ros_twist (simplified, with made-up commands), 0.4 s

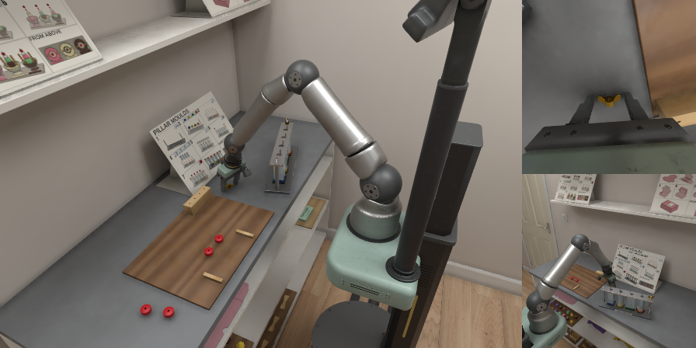R 615 -80 836, 25 -8 -97, 31 95 0, 57. Camera -29 874 1671, 38 -73 -57, -90 -43 -5

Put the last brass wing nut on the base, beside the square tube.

twist: {linear: {x: 0.000, y: 0.001, z: -0.001}, angular: {x: 0.00, y: 0.00, z: 0.00}}
gripper: {position: 0.031}
